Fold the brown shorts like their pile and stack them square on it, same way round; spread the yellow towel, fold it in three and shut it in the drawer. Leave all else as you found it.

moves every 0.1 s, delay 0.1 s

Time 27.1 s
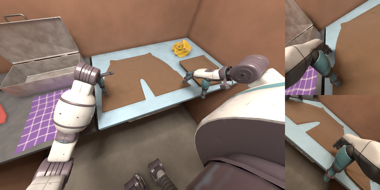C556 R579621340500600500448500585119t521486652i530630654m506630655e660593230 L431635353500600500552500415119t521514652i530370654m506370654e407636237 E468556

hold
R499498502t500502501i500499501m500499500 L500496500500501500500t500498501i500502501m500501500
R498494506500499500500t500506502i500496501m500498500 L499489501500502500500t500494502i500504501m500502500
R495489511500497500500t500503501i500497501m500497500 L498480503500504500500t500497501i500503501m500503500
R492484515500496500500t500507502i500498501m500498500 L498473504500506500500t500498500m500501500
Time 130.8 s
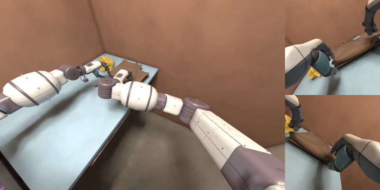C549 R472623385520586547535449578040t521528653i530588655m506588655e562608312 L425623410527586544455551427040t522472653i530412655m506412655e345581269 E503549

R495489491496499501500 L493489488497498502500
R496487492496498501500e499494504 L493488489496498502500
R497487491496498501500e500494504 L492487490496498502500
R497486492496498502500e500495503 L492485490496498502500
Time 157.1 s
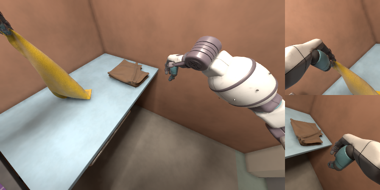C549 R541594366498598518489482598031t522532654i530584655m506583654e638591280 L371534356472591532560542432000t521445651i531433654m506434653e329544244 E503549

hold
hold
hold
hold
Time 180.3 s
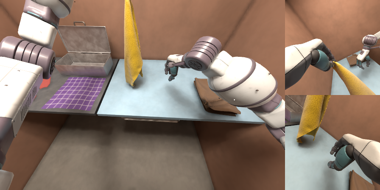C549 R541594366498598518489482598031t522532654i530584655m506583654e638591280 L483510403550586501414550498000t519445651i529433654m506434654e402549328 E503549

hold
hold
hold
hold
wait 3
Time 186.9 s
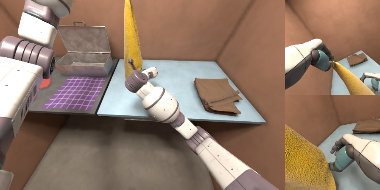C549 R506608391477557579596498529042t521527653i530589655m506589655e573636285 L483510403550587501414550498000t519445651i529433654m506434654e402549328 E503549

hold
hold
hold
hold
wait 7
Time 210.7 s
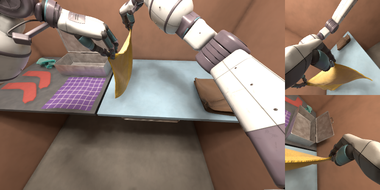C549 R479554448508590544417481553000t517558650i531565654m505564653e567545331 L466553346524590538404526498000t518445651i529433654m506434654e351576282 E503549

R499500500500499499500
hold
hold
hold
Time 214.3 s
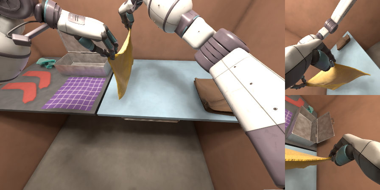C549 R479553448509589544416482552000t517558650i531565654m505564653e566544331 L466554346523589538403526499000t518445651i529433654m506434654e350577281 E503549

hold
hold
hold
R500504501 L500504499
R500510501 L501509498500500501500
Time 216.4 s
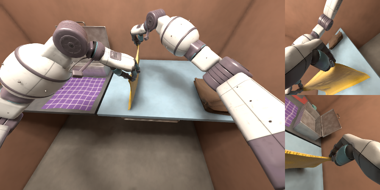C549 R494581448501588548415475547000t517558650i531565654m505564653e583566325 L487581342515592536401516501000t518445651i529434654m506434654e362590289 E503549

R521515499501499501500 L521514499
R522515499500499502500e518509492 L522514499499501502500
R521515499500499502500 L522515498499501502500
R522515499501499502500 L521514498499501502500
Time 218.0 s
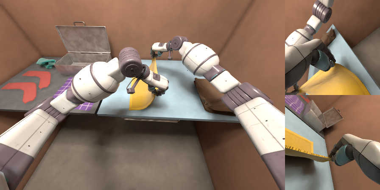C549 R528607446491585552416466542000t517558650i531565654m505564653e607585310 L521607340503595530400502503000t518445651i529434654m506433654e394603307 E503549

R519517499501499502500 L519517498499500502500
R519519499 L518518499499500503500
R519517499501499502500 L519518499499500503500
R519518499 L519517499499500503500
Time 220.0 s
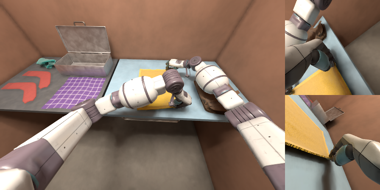C549 R562636444482582554417458537000t517558650i531565654m505564653e613601298 L556636338487597521401486503000t518445651i529433654m506433654e431612314 E503549

hold
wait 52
R501500500i498477489 L501500500i500523489
R502500500499500499500t507520491i498483492m502494497 L502500500499500500500t507477490i500517492m500508496
R502499501498499499500t505501500i499497498m501502500 L502500499499500499500t505497498i501504498m500500499
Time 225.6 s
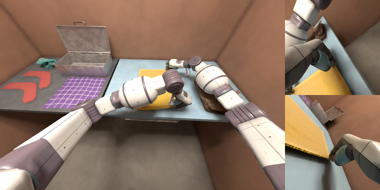C549 R563636444482582554417458537000t517558650i531565654m505564653e613601298 L556636338487597521401486503000t518445651i529434654m506433654e431612314 E503549

R502499501498499499500t504491503i500502500m501504501 L502500500499500499500t504507502i501498500m500498501
R502499501498499498500t505485504i500507501m500506501 L501501500499500499500t504512503i499493501m501494501
R502499500498500498500t506485504i500505501m501503501 L502501500i499495501m501496501
R502499500t506486502i499506500m500505500 L502501500499500499500t503511501i499493500m501493500
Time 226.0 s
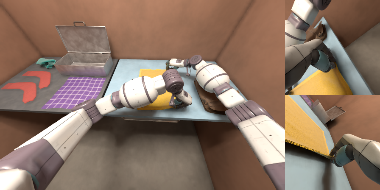C549 R564636444484584551416461537001t520548653i530570655m505569654e613599299 L557636338488597520401488503004t521454653i530429654m506429654e431613314 E503549

R502501500498500499500t501496500i500504500m500502500 L502500500t500503500i500499500m500497500
R502500500498499498500t499497500i499507500m500505500 L502500500499500499500t499503500i500497500m500496500
R501499500498499498500t499501499i500505500m500503500 L502500500499500499500t499500500m499499500
R502499500t499497500i500507500m500506501 Lt500504500i500495500m500496500
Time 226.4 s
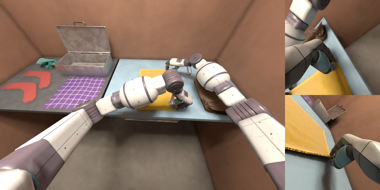C549 R564636444485586549415464537014t522540653i529576655m506574654e613597300 L557636338490598519401489503015t522460653i530425655m506424655e431613314 E503549

R503498500498500499500t499494500i500510500m500507501 L502499500499500499500t500507500i500492500m500493500
R506496500497500498500t499492500i500511499m500508500 L505496499498499498500t500507500
R509492499496501497500i500508500 L508491498498498498500
R512487497495502497500t500497500i500504500 L508485498498496497500
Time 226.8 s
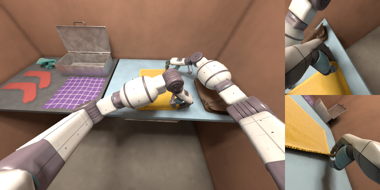C549 R566635443487588546414467539030t521534653i530587654m506582654e613595301 L559635338491598516400491503028t521466653i530418655m506418655e432614313 E503549

R513482495493503497500t500498500m500502500 L507481498497494496500
R512479492493504498500e515480500 L499477500497490495500t500502500i500499500m500499500
R510477490494505498500t500498500i500499500m500502500 L491475502497487496500t500501500
R509476487494506499500i500498500 L483476503498485497500t500502500i500498500m500498500
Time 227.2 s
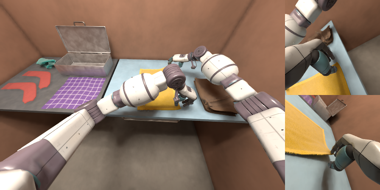C549 R572628441493592539415474546035t521532653i530590654m506584654e618588301 L560627337495599512400496491031t521468653i530417655m506417655e434613314 E503549

R506477485494506499500t501498500i500497500m500502500 L480478502498484498500t500501500i500499500m500499500
R503481483494506499500 L477482502498484498500t500502500i500498500m500498500
R502484483494506499500 L476486503497484497500e481500496
R500487482495507500500 L475492503498485498500
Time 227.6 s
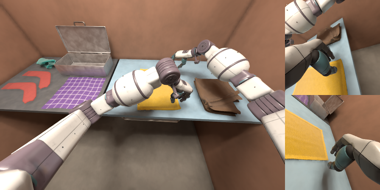C549 R574619434497595531419480555036t521530653i530587654m506586654e626582298 L552618338497600508405499469034t521469653i530415655m506415655e428614313 E503549

R498490481496508501500 L474495502498485499500
R498492478496509501500 L473498501498484499500
R498492476496509501500 L471498501498484499500
R498493474496509500500e519492484 L468499501498484499500
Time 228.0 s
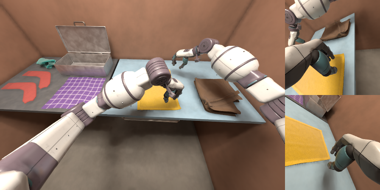C549 R574615425501597526427483566036t522530653i530587654m506586654e632580293 L541616339499600504414501448035t521470653i530414655m506414655e420615310 E503549

R498495474496508500500e518492484 L466499501498485499500
R498496475496507501500 L468500500498486500500
R498498477496507501500 L472499500499488500500
R499499482497506500500 L478500500499490500500
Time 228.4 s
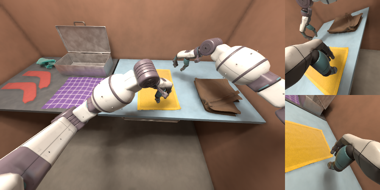C549 R573612414503598521435486575036t522530653i530587654m506586654e640577286 L527616339500600501427500431035t521470653i530414655m506414655e411618305 E503549

R499499488 L484500500499493500500
R500500494499501500500 L491500501
hold
hold
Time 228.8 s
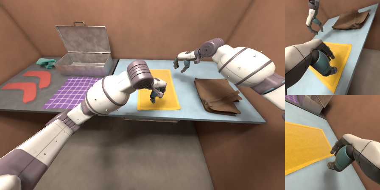C549 R573612410504598519439488578036t522530653i530587654m506586654e643577283 L521616339500600500433500425035t521470653i530414655m506414655e406619302 E503549

hold
hold
Re496510500
Re491522500
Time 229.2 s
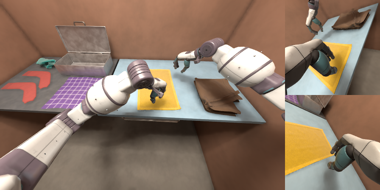C549 R573612410504598518439488578036t522530653i530587654m506586654e643577283 L522616339500600500433500426035t521470653i530414655m506414655e406618302 E503549

Re487530500
Re485530500
Re484530501
Re482530502
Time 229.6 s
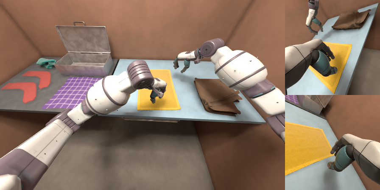C549 R573612410503598518438488578036t522530653i530587654m506586654e638588283 L522616339500600500433500426035t521470653i530414655m506414655e406619302 E503549

Re480530502
R500499501e477529503
Re475529503
Re474528504
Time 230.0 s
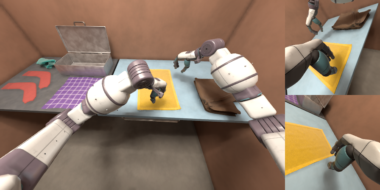C549 R573612410503598518438487578036t522530653i530587654m506586654e627603284 L522616339500600500433500426035t521470653i530414655m506414655e406618302 E503549

Re476524503
hold
hold
hold
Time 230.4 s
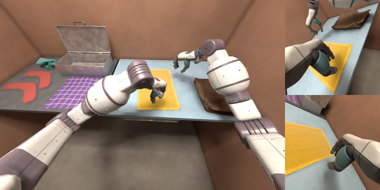C549 R573612410503598518438488578036t522530653i530587654m506586654e621609285 L522616339500600500433500426035t521470653i530414655m506414655e406618302 E503549

hold
hold
R499500495500502500500 L498500500500499500500
R499500488500503500500 L495500500500497500500
R499500480499505501500 L492500500500495500500
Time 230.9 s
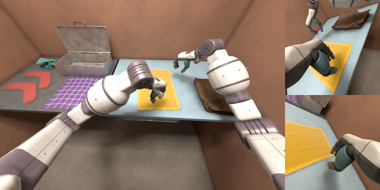C549 R573612409504598518439488578036t522530653i530587654m506586654e621609284 L521616339500600500433500425035t521470653i530414655m506414655e406618301 E503549

R498500474498506501500 L490501499500494500500
R497501469498507501500 L488502499500493500500
R496502466497508501500 L486502500500492500500
R496501464497509501500e507511479 L486502501500491500500
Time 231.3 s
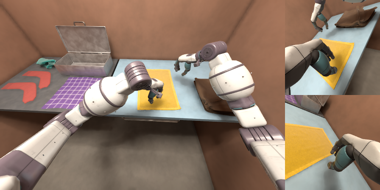C549 R572612399504599516446488583036t522530653i530587654m506586654e625612278 L517616339500600500440500420035t521470653i530414655m506414655e403619300 E503549

R495501465497509501500 L487502501500491500500
R495503465497509501500 L487503501500491500500
R495503466497509501500 L488504501500491501500
R495503466497509501500 L488504501501491501500
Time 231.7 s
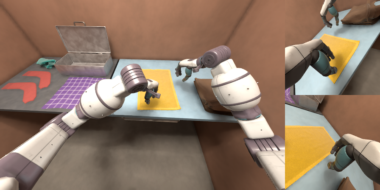C549 R570613384504599512458491590036t522530653i530587654m506586654e628617269 L512617340501600500451500413035t521470653i530414655m506414655e400621297 E503549

R495503467497509501500 L489504500501492500500
R495503468497509501500 L489505500500491500500
R494503468497508501500 L489505500500491501500
R493506467497508501500 L490505501500491501500
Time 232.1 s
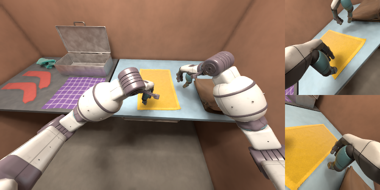C549 R568614370504600509470493595036t522530653i530587654m506586654e630620261 L507619340501600500462500407035t521470653i530414655m506414655e399622294 E503549

R492509466497508502500 L490506501500491500500e495501496
R491513465497508502500 L490508501500492500500
R490515465497508501500 L489510501500492501500
R490518467497508501500 L490512501500491501500
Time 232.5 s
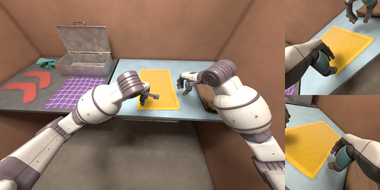C549 R564618355502600505482495598036t522530653i530587654m506586654e631624253 L502622340501600500475500403035t521470653i530414655m506414655e397623292 E503549

R490521470497508501500 L491513501500491500500
R492524476497508502500 L494515501500491500500
R494524483498508502500 L496518500500492500500
R497525490 L498521500500494501500
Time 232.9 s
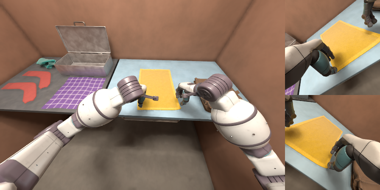C549 R560626343501600501494499600036t522530653i530587654m506586654e630629243 L499627341500600500487500401035t521470653i530414655m506414655e396626288 E503549

R498525494499503500500 L499523500500497501500
R499521497 L500520500
R499516499 L500515500501499500500
R500508500 L500509500
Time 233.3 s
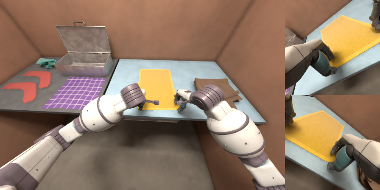C549 R559636339500600500500500600036t522530653i530587654m506586654e628633236 L498636341500600500493500400035t521470653i530414655m506414655e396629284 E503549

hold
hold
hold
R500500500502500500500 L500500499501500500500
R501501499503500500500 L500500498503500499500
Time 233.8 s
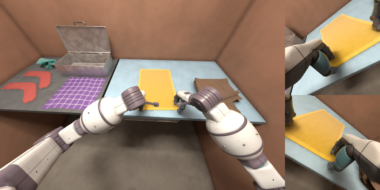C549 R559638339500600500500500600036t522530653i530587654m506586654e628634235 L498638341500600500494500400035t521470653i530414655m506414655e395630282 E503549

R501501498504501499500 L501501497504501499500
R501501498504501499500 L501501497504501500500e494498497
R500501498503500500500 Le496498500
hold
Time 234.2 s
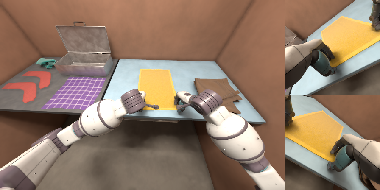C549 R560639339501600505500495600036t522530653i530587654m506586654e628634232 L499639340500600505493505400035t521470653i530414655m506414655e394630281 E503549

hold
R500500501
hold
hold
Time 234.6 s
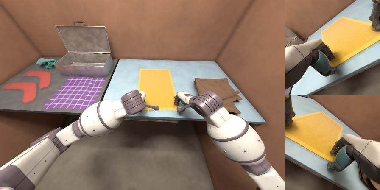C549 R560639339500600506500494600036t522530653i530587654m506586654e629634231 L499639340500600506493506400035t521470653i530414655m506414655e393630281 E503549

R500501500 L500501500
R500502500 L500502500
R500503500 L500503500
R500503500 L500503500
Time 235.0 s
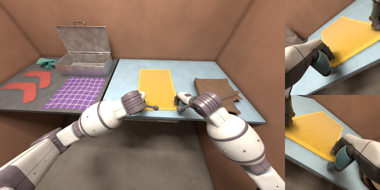C549 R560639339500600506500494600036t522530653i530587654m506586654e629634230 L499639340500600506493506400035t521470653i530414655m506414655e393630281 E503549

R500503500 L500504500
R500503500
R500504501 Lt501501500
R500504501t500499500 L500503501
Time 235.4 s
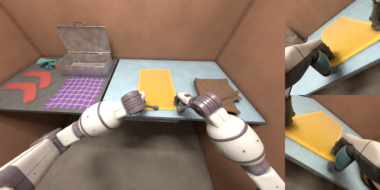C549 R560640339500600506500494600036t522530653i530587654m506586654e629634230 L499639340500600505493505400035t521469653i530414655m506414655e393630281 E503549

Rt500501500i500498500m500498500 Lt501499500i500501500m500501500
R500503501t500503500i500499500m500499500 Lt501494499i500504499m500502499
Rt501511498i500494499m500496499 Lt501488498i500507499m500504499
Rt502521495i500488497m500494498 Lt502483496i500510497m500505498
Rt502523494i500486497m500492498 Lt501490498i500506499m500503499
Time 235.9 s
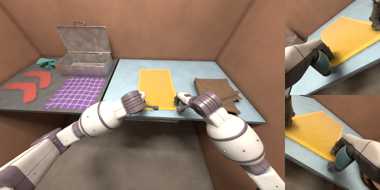C549 R560640339500600506500494600032t521533653i530585654m506585654e629634231 L499640340500600505493505400028t522465652i530417654m506416654e393630281 E503549

Rt499492502i500504501m500502501 L500502500t500499500i500501500m500501500
R500501499t498482504i500510503m500505502 L500502499t499505502i500498501
R500502499t498477505i500512503m500507503 Lt499506502i500497501m500500501
Rt499487503i500508502m500505502 L500503500t499505502
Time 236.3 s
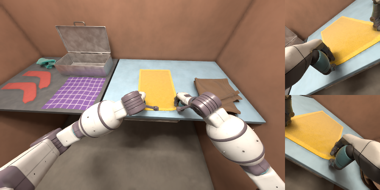C549 R560640339500600507500493600021t522540651i530581654m506582654e628634230 L499640340500600506493506400016t522457651i530422653m506419653e393630281 E503549

Rt500490502
Lt499505501m500500501
Rt500491501i501500500
R500504500t500498500i500496499m500498499 Li500499501
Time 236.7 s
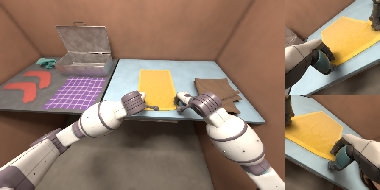C549 R560640339500600506500494600034t521534653i530588656m506586655e629634230 L499640340501600506493506400019t522459652i530421654m506419654e393630281 E503549

Rt500504499i500492498m500496498 Lt499506502i500498501
R500503500t501512498i500489497m500494498 Lt499507502i500498501m500499501
Rt502520495i500486496m500493498 L500503500m500498500
Rt502522493i500486496m500493498 Lt499508501i500498500m500498500
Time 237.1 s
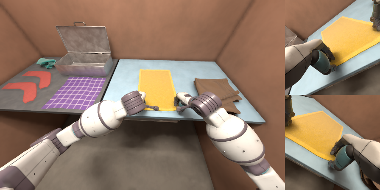C549 R560640339500600506500494600021t522539652i530579653m506582653e628634230 L499640340501600506493506400020t522460652i530420654m506419654e393630281 E503549

Rt501510497i500494499m500496499 Lt499509501i500498500
R500502500t500496502i500501501m500500501 Lt499509501i500498500
Rt499491504i500504502 L499503499500500500500t500509502
R500502500t499491504i500504502 Lt500508502m499499501
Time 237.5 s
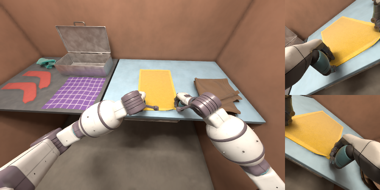C549 R560641339500600506500494600004t523551649i530572652m506577652e628634230 L499640340501600506493506400026t521464652i530418654m506418654e393630281 E503549

R500503501t499494502i500504502m500501501 Lt500508501i500499500
Lt499507501
Rt499495502 Li500501500
Rm500501501 Lt500503501i500499500m501500500
R500503500t499493502i500504501m500502501 L500503500t501492499i500506499m501504499
Rt499491502i500505501m500502501 Lt502481495i500512497m501507498
Rt499490502i500505501m500503501 Lt502473492i500517495m500510497
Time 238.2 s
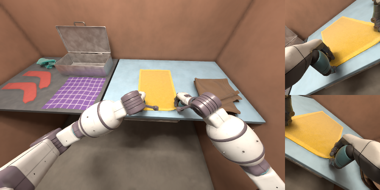C549 R560640339500600507500493600010t522546651i530575654m506578653e628634230 L498639340501600506493506400028t522466653i530418654m506418655e393630281 E503549

R501503501t499489502i500504501 Lt501481494
Rt499489502i500503501 L500502500t500495499i500504499
Rt499489502i500503501m500502501 L500502500t500503502i500501501m500500501
R500503499t499489502 L500502500t500506502i500499501
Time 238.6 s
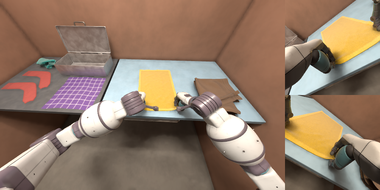C549 R560640339500600507500493600019t522540652i530580655m506580654e629634230 L498640340501600506493506400000t523447648i530429652m506427652e393631280 E503549

Rt499489502 L500503500t499506503m500499502
Ri500501500 Lt499506502i500498501
Lt499505502i500497502
Rt500492501i500500499
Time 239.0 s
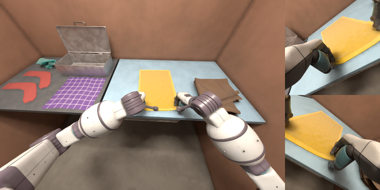C549 R560640339500600506500494600026t521535653i530582655m506581655e629634230 L498640340501600506493506400004t522453651i530428653m506427653e393631280 E503549

Rt500499500i500498499m500499499 Lt500505501i500497501
R500503500t501508499i500493499m500497499 Lt500506501i500496501m500497501
Rt502518496i500488497m500494498 Lt500508502i500494501m500495501
Rt503527491i499483495m500491497 L500503501t499508502
Rm500492497 Lt499508502i500495501m500495501
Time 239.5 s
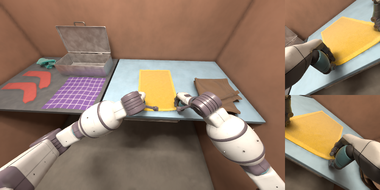C549 R560640339500600506500494600008t522546651i530573653m506577653e628634230 L498640340501600506493506400011t522456652i530425654m506425653e393631280 E503549

R500502501t500508497i500494498m500496499 Lt499508502i500496501m500496501
Rt500502500i500497500m500501501 Lt499509502m500497501
R500502500t500499501i500499501 L500503499t499509502i500497501
R500503501t499497502i500500501m500502502 Lt500509501
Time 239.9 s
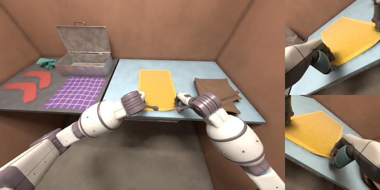C549 R560640339500600507500493600001t523550650i530571653m506572652e628634230 L498640340501600506493506400017t521459653i530421655m506421654e393631281 E503549

R500503501t499497502 Lt500509501
Rt500497502i500501501
Rt500496501 Li501500500m499500501
Ri500502501m500501501 Lt500499501i500503500m500503501
Rt499494501i500503501m500502501 Lt501491498i500508498m500503499
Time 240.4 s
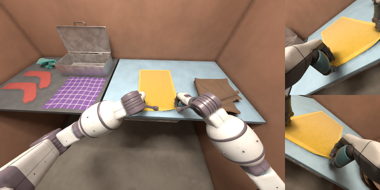C549 R560640339500600507500493600003t522548652i529571654m506573653e628634230 L498639340501600506493506400023t521463653i530420655m506421655e393631281 E503549

Rt499493502i500505501m500503501 Lt502479494i499516495m501507497
Rt499493502i500506501 L500503501t503473491i499519494m500509496
R500503500t499494502i500503501m500501501 Lt503477491i500516494m500508497
Ri501502501 L500502501i500513495m500506498
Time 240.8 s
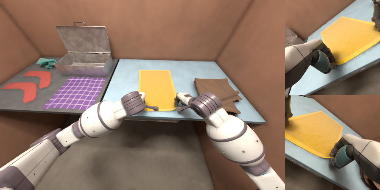C549 R560640339500600507500493600008t522546652i529574654m506575654e628634230 L498640340501600506493506400000t522446648i529433652m506429652e393631280 E503549

Rt499494502m500500501 Lt502490496i500510496m500503499
Rt499493502 L500503500t501495499i499507498m500501501
Lt501499501i499505499m500499502
R500503500t499493501 Lt501502502i499503500
